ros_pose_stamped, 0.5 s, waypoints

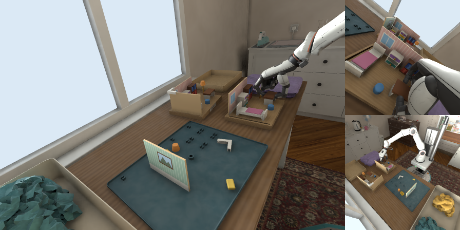R 522 -422 56, 2 0 -100, 100 1 2, 25, tips 24 34 155, 24 97 156, 9 63 92, -15 60 82, -31 58 74. Base. Camera 337 532 486, 60 -65 -47, -78 -61 -14
pose: {position: {x: 0.5223, y: -0.4221, z: 0.0565}, orientation: {x: 0.705, y: 0.709, z: 0.006, w: 0.008}}
gripper: {position: 0.0249}
thumb: {thumb_x: 0.0243, thumb_y: 0.0336, thumb_z: 0.1546}
index: {index_x: 0.0242, index_y: 0.0968, index_z: 0.1556}
middle: {middle_x: 0.0093, middle_y: 0.0628, middle_z: 0.0917}
ring: {ring_x: -0.0146, ring_y: 0.0598, ring_z: 0.0817}
little: {little_x: -0.0309, little_y: 0.0582, little_z: 0.0738}
base: {forward: 0.0000, left: 0.0000, turn_left: 0.000}

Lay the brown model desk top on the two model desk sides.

pose: {position: {x: 0.5208, y: -0.4219, z: 0.0557}, orientation: {x: 0.705, y: 0.709, z: 0.005, w: 0.008}}
gripper: {position: 0.0096}
thumb: {thumb_x: 0.0238, thumb_y: 0.0369, thumb_z: 0.1532}
index: {index_x: 0.0243, index_y: 0.0938, index_z: 0.1550}
middle: {middle_x: 0.0093, middle_y: 0.0624, middle_z: 0.0924}
ring: {ring_x: -0.0147, ring_y: 0.0593, ring_z: 0.0819}
little: {little_x: -0.0304, little_y: 0.0582, little_z: 0.0737}
